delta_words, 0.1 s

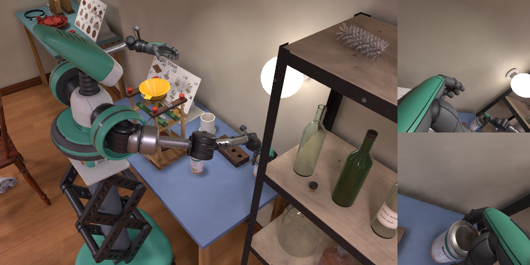R 324 1220 1179, 0 100 3, 95 -1 30, 80, tips 14 -1 124, 24 95 125, 6 94 125, -10 41 62, -22 40 57. L -145 853 1553, 59 21 -78, -79 0 -61, 84, tips 15 3 125, 21 -97 126, 4 -96 126, -12 -97 122, -28 -96 107. Base. Camera 2045, 0 66 75, 100 -1 0

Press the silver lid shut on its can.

R left 1 up 2 close 1t500499500i500501500m500500500r500499503l500500501 L right 0 open 1t501500500i500499500m501499500r500500500l500499500
